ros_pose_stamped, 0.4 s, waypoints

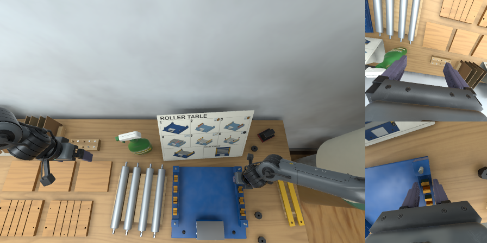R 270 -277 53, 0 0 -100, 0 -100 0, 36. L 329 390 312, 0 0 -100, 0 100 0, 94. Base. Head 0 69. Camera 216 0 964, 36 0 -93, 0 -100 0
right_pose: {position: {x: 0.2696, y: -0.2773, z: 0.0532}, orientation: {x: -1.000, y: -0.001, z: -0.001, w: 0.001}}
right_gripper: {position: 0.0365}
left_pose: {position: {x: 0.3293, y: 0.3903, z: 0.3122}, orientation: {x: 0.002, y: -1.000, z: -0.001, w: 0.002}}
left_gripper: {position: 0.0940}
base: {forward: 0.0000, left: 0.0000, turn_left: 0.000}
head: {pan: 0.001, tilt: 1.198}

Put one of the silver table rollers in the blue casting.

right_pose: {position: {x: 0.2667, y: -0.2842, z: 0.0803}, orientation: {x: -1.000, y: -0.001, z: -0.002, w: 0.001}}
left_pose: {position: {x: 0.3294, y: 0.3902, z: 0.3121}, orientation: {x: 0.002, y: -1.000, z: -0.001, w: 0.002}}
base: {forward: 0.0001, left: 0.0001, turn_left: 0.000}
